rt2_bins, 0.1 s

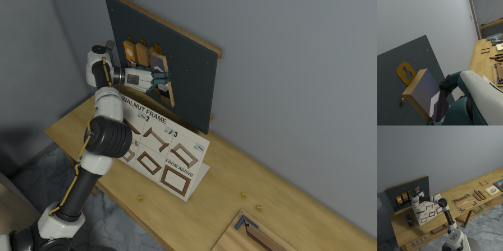R 394 -708 391, 25 -85 -46, -92 -36 16, 51, tips 15 14 124, 23 80 125, 6 79 126, -10 43 56, -22 41 51. Base. Camera -310 -393 1122, 50 -31 -81, -51 -86 2

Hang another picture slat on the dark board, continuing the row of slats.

0 129 125 117 131 125 126 160 128 128 128 128 128 128 128 128 128 128 128 128 128 128 128 128 128 128
